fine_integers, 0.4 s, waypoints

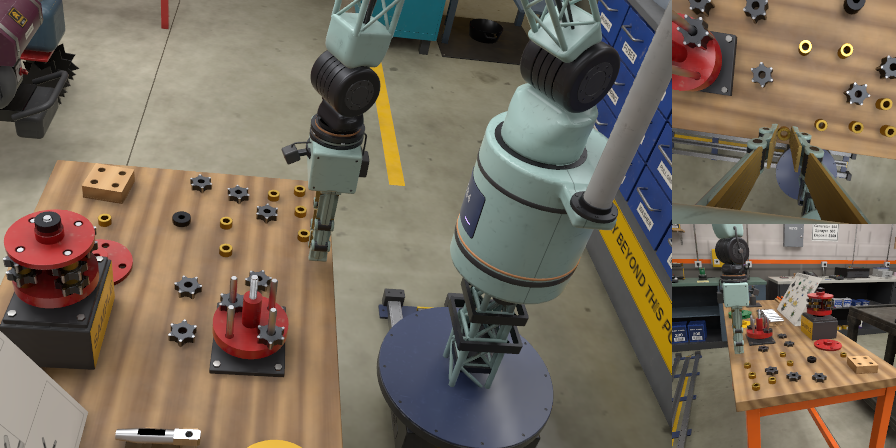R 494 253 55, 1 0 -100, 1 -100 0, 24. Camera 615 1255 924, -11 -77 -63, -99 4 13
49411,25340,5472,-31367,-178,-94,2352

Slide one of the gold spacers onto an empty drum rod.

54994,36476,14458,-30658,-6924,-16,0
